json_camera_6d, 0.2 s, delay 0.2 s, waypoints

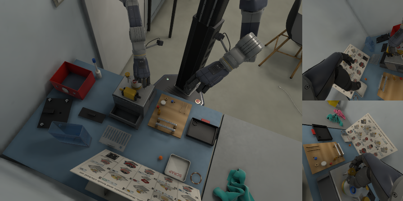R -33 -102 1020, -4 47 88, 19 87 -46, 28, tips 15 25 125, 24 68 125, 6 69 125, -10 40 62, -21 40 55. L 173 -49 780, -26 57 78, 84 -26 47, 64, tips 15 -7 125, 24 -86 126, 7 -86 126, -10 -41 66, -21 -39 59. Base. Camera 1068, 4 -48 -88
{"right": {"position": [-0.033, -0.102, 1.020], "rotation": [0.980, -0.152, 0.127, 0.194, 0.868, -0.457], "gripper": 0.028, "thumb": [0.015, 0.025, 0.125], "index": [0.024, 0.068, 0.125], "middle": [0.006, 0.069, 0.125], "ring": [-0.010, 0.040, 0.062], "little": [-0.021, 0.040, 0.055]}, "left": {"position": [0.173, -0.049, 0.780], "rotation": [-0.469, -0.782, 0.411, 0.843, -0.257, 0.473], "gripper": 0.064, "thumb": [0.015, -0.007, 0.125], "index": [0.024, -0.086, 0.126], "middle": [0.007, -0.086, 0.126], "ring": [-0.010, -0.041, 0.066], "little": [-0.021, -0.039, 0.059]}, "base": [0.000, 0.000, 0.000]}

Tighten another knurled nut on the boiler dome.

{"right": {"position": [-0.035, -0.103, 1.018], "rotation": [0.604, -0.692, 0.395, 0.796, 0.545, -0.263], "gripper": 0.028, "thumb": [0.015, 0.025, 0.125], "index": [0.024, 0.069, 0.126], "middle": [0.006, 0.068, 0.125], "ring": [-0.010, 0.040, 0.065], "little": [-0.020, 0.038, 0.058]}, "left": {"position": [0.173, -0.049, 0.780], "rotation": [-0.475, -0.781, 0.406, 0.841, -0.265, 0.472], "gripper": 0.065, "thumb": [0.015, -0.006, 0.125], "index": [0.024, -0.086, 0.126], "middle": [0.007, -0.087, 0.126], "ring": [-0.010, -0.040, 0.065], "little": [-0.021, -0.039, 0.059]}, "base": [0.000, 0.000, 0.001]}
